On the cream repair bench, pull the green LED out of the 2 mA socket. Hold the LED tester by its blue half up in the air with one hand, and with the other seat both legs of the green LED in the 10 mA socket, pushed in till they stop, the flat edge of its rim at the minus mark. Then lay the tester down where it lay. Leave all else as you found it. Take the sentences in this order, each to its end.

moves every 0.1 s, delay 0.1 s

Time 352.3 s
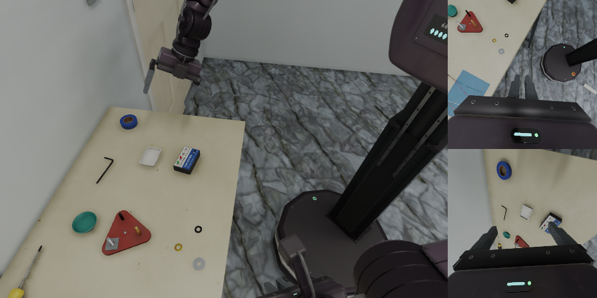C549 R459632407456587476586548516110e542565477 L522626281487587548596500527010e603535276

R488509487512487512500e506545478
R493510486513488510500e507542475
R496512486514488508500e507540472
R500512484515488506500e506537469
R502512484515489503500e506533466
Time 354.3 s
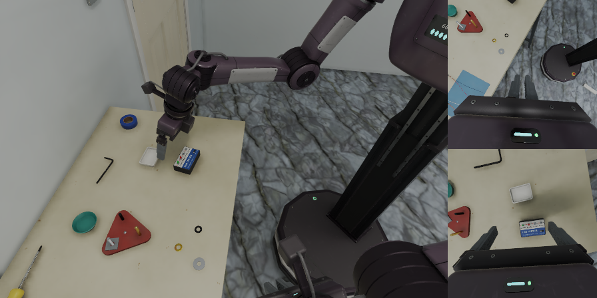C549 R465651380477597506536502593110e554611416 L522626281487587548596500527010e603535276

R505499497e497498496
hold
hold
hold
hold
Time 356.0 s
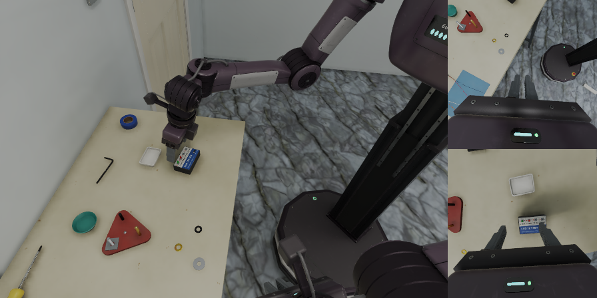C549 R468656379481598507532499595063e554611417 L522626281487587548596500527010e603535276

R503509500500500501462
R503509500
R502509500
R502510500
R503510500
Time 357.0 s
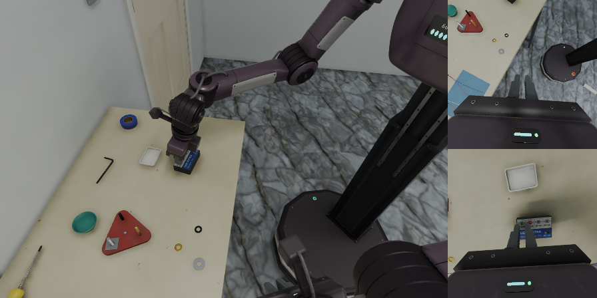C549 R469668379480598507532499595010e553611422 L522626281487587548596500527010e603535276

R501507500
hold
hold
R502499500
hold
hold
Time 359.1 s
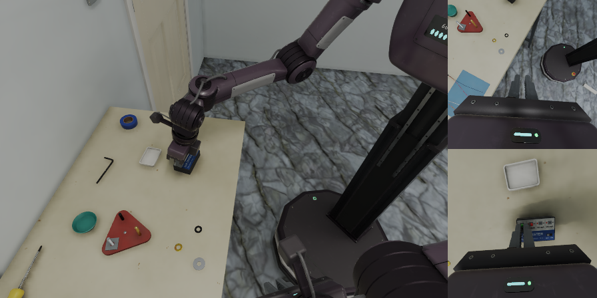C549 R469671378480598507532499595004e553611423 L522626281487587548596500527010e603535276

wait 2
R501499500498500503500
R501498500496500506500
R502498501496500507500
R502498501496500507500
R502498500497500504500
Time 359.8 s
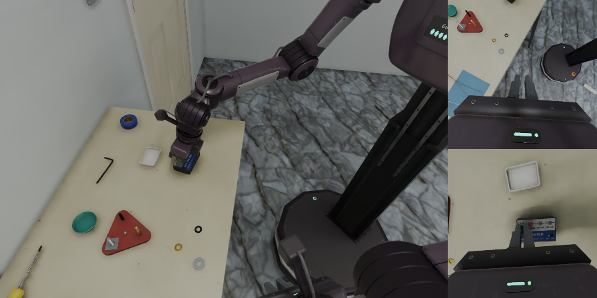C549 R469671378472596503532506595004e555612427 L522626281487587548596500527010e603535276

R501499500499500501510
R501499499500500500505
hold
R501499500
hold
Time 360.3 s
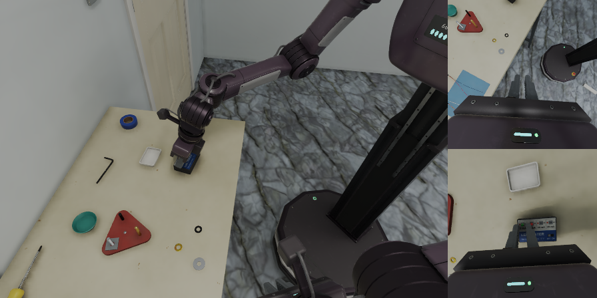C549 R469671378471596501531508595014e556612430 L522626281487587548596500527010e603535276

hold
hold
R501499500505500499500
R501500500509501497500
R500499500506501498500
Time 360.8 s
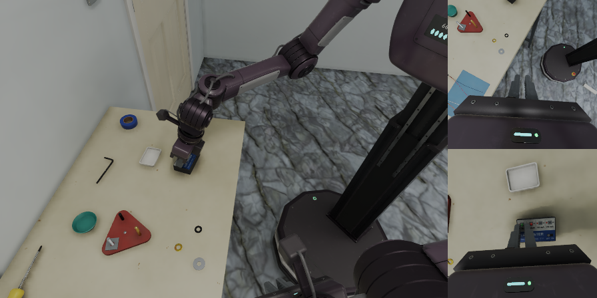C549 R469671378472596506532503595009e555611429 L522626281486587548596500527010e603535276

hold
R502499501
hold
hold
hold
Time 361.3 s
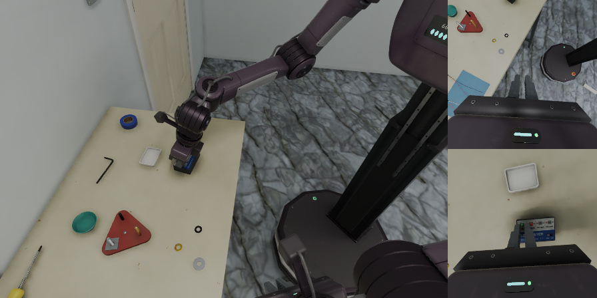C549 R469671378473596509532500595009e553611428 L522626281487587548596500527010e603535276

hold
hold
R501499500501500500497
hold
hold
hold
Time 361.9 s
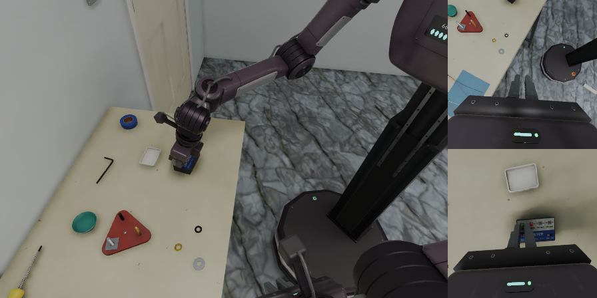C549 R468671378473596510532499595008e553610427 L522626281487587548596500527010e603535276

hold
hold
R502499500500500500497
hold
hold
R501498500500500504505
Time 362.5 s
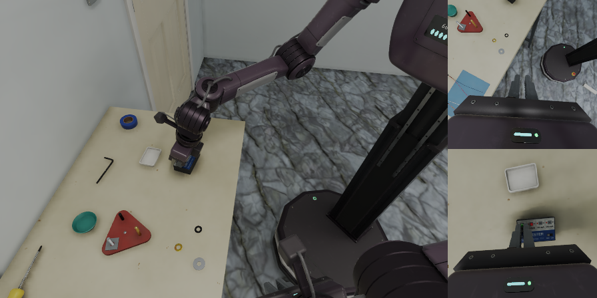C549 R468671378473596510532499595004e553610427 L522626281487587548596500527010e603535276

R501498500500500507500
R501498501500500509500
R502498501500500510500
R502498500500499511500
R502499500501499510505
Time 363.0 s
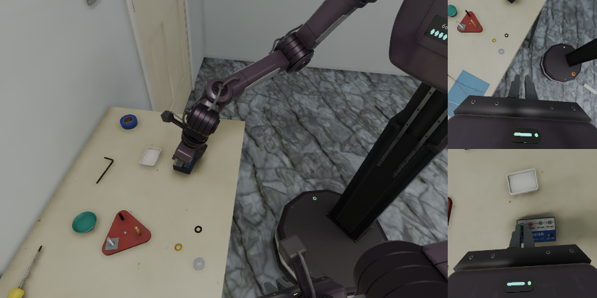C549 R468670378461592510532503595005e553609435 L522626281487587548596500527010e603535276

R501497500501500508505
R501496500500500506500
R502495500500500502500
R502493500500500497505
R501491499500500490500
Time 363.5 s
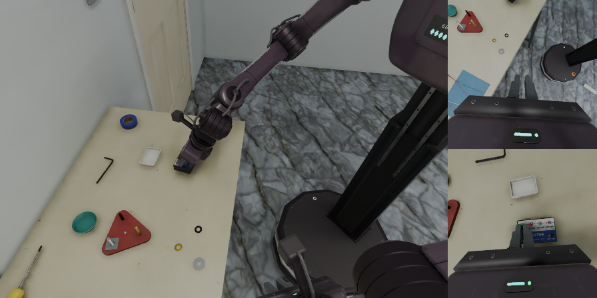C549 R469669378450586511531506595004e550606443 L522626281487587548596500527010e603535276

R500491500500501484500
R501492500500501484500
R502494500500500488500
R502496500500500494500
R502497500500500498500
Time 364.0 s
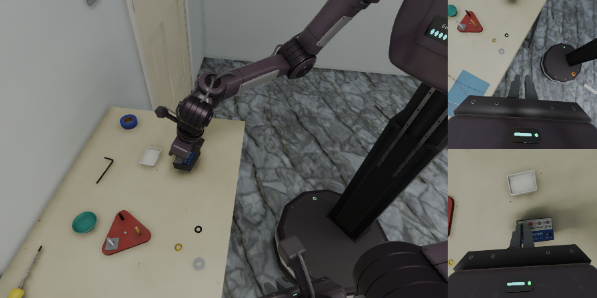C549 R468666378472595511532499595003e554611427 L522626280487587548596500527010e603535276

hold
hold
hold
hold
hold
hold
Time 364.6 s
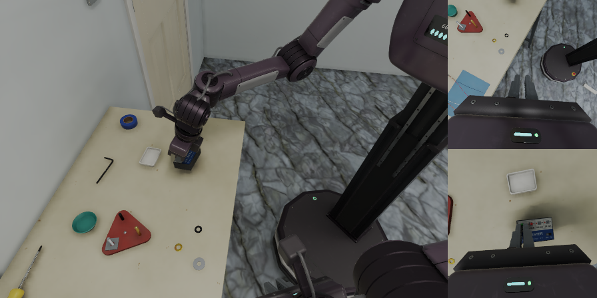C549 R469665378474596511532498595003e554611426 L522626281487587548596500527010e603535276

R501500501501500503500
R501501500502500506500
R501502500503500508500
R501502500502500508500
R502503500501500506500
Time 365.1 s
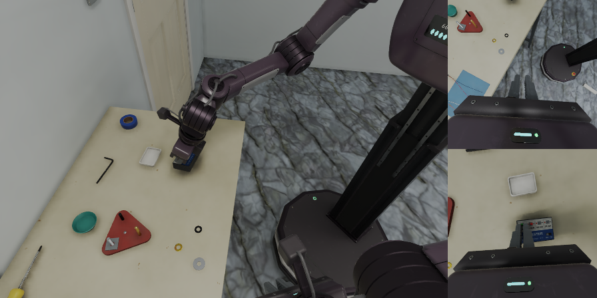C549 R468666378465593514533498595003e552610431 L522626281487587548596500527010e603535276

R502503500501500503500
R501502500
R501502500
R501503500
R502503500
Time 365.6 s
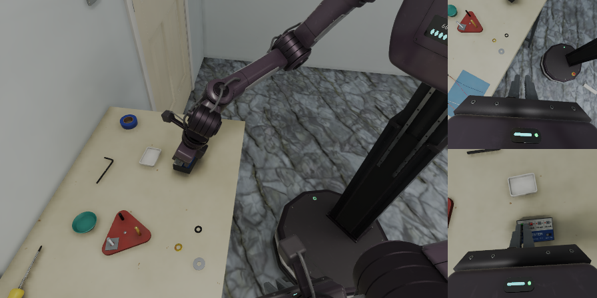C549 R468669378461591515533499594003e551608435 L522626281487587548596500527010e603535276

R502501500
hold
hold
hold
R501499500
hold
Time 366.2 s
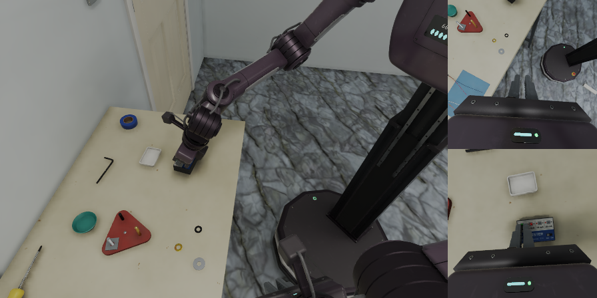C549 R468670378461591515533499594003e551608435 L522626281487587548596500527010e603535276

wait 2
R502499500500500500510
R502499500500500500506
hold
R501499500
hold
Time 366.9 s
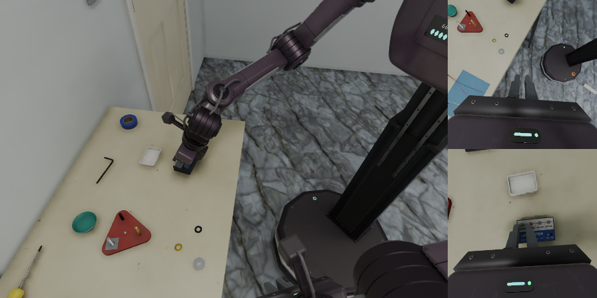C549 R468670378461591515533498594013e551608435 L522626281487587548596500527010e603535276

hold
hold
R501500501499499496500
R501500501497499492500
R501501501495500489500
R501501500495499487500
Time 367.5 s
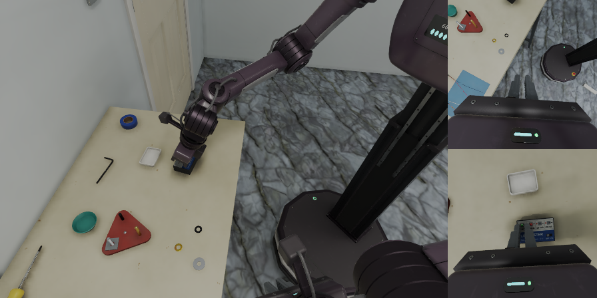C549 R468670378467593513532499595009e552609431 L522626281487587548596500527010e603535276

R501501500495499488500e498501472
R501501500496499491500
R502502500498500495500
R502501500
hold
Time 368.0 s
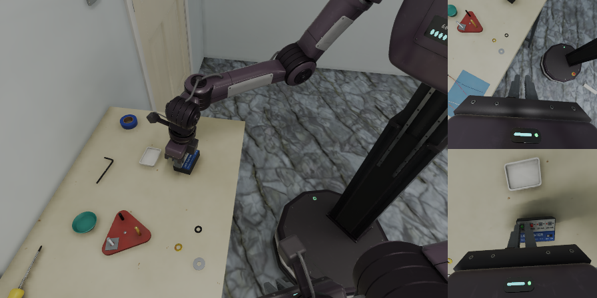C549 R468671378485599504531501595009e552610420 L522626281487587548596500527010e603535276

hold
R501501501
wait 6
R501503501
hold
hold
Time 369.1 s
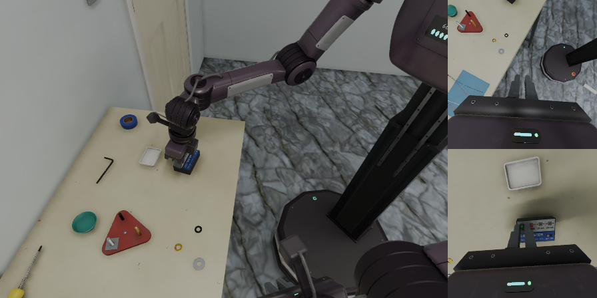C549 R468671378485599504531501595009e552610420 L522626281486587548596500527010e603535276

hold
R501503501500500500497
hold
hold
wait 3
R501504502501500500497
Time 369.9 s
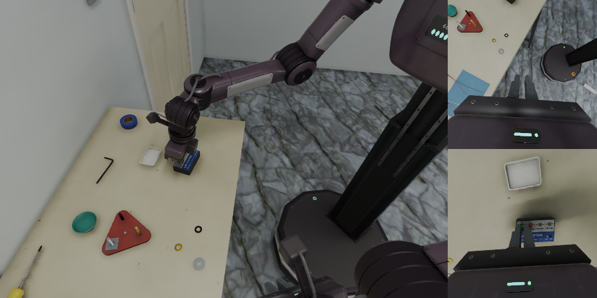C549 R468671378485599504531501595005e551610420 L522626281487587548596500527010e603535276

hold
hold
R502504502500500500505
hold
hold
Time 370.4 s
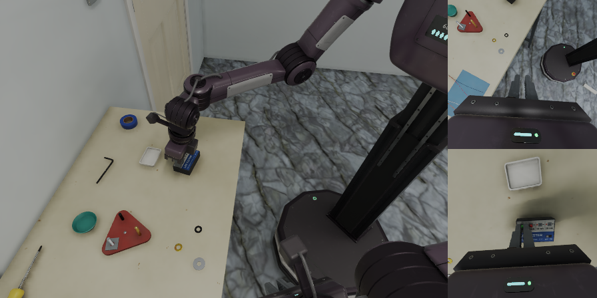C549 R468671378485599504530500595004e551610420 L522626280486587548596500527010e603535276

hold
hold
R501503502501501504500
R501503502501501508500
R502503502501500509500
R502503502500500509500
